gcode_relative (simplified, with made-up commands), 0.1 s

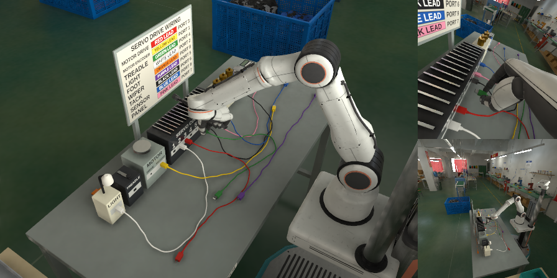R 649 -71 107, 25 -4 -97, -6 -100 3, 2, tips 22 48 176, 23 79 178, 10 64 89, -15 61 80, -31 59 72. Base. Camera 20 879 1095, 40 -62 -67, -84 -54 -1

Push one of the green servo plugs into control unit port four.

G91 G1 X6.5 Y5.0 Z-10.8 A0.2 B-0.3 C0.2 S0.0
